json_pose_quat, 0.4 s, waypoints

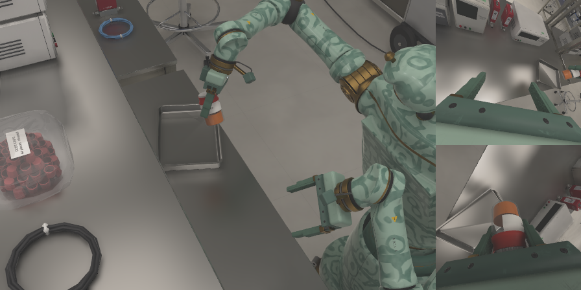R 536 -374 199, 41 17 -90, 55 74 39, 55. L 509 51 237, 57 -48 -66, -34 -88 34, 93. Camera 941 597 1170, -28 -63 -73, -91 42 -1
{"right": {"position": [0.536, -0.374, 0.199], "rotation": [0.169, 0.330, 0.916, 0.152], "gripper": 0.055}, "left": {"position": [0.509, 0.051, 0.237], "rotation": [0.226, 0.906, -0.104, 0.343], "gripper": 0.093}}

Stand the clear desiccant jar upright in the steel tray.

{"right": {"position": [0.553, -0.436, 0.159], "rotation": [0.258, 0.252, 0.933, -0.019], "gripper": 0.045}, "left": {"position": [0.508, 0.085, 0.225], "rotation": [0.072, 0.935, -0.167, 0.304]}}
